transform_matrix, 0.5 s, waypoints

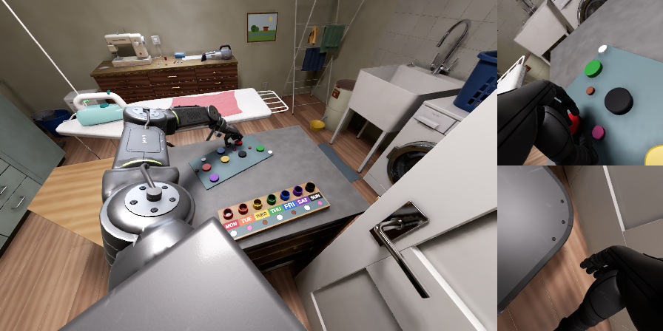R 42 -261 355, -49 -8 -87, 87 -2 -49, 81, tips 13 -10 103, 18 89 104, 3 90 105, -11 90 102, -24 88 86. L 483 594 830, 0 0 -100, -97 24 0, 17, tips 14 -19 90, 14 -60 91, 5 -37 63, -8 -34 56, -18 -33 50. Base. Head 48 47. Camera 105 62 1363, 46 51 -73, 74 -67 0
right matrix: -0.021 0.874 -0.486 0.042 0.996 -0.023 -0.083 -0.261 -0.084 -0.486 -0.870 0.355; gripper: 0.081; thumb: 0.013 -0.010 0.103; index: 0.018 0.089 0.104; middle: 0.003 0.090 0.105; ring: -0.011 0.090 0.102; little: -0.024 0.088 0.086
left matrix: -0.244 -0.970 -0.003 0.483 -0.970 0.244 -0.004 0.594 0.005 0.002 -1.000 0.830; gripper: 0.017; thumb: 0.014 -0.019 0.090; index: 0.014 -0.060 0.091; middle: 0.005 -0.037 0.063; ring: -0.008 -0.034 0.056; little: -0.018 -0.033 0.050
base: 0.000 0.000 0.000
head: 0.840 0.817

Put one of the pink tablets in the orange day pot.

right matrix: -0.020 0.874 -0.485 0.041 0.996 -0.023 -0.083 -0.261 -0.084 -0.485 -0.871 0.355
left matrix: -0.231 -0.973 0.003 0.483 -0.973 0.231 0.003 0.594 -0.004 -0.002 -1.000 0.787; thumb: 0.014 -0.021 0.090; index: 0.014 -0.059 0.091
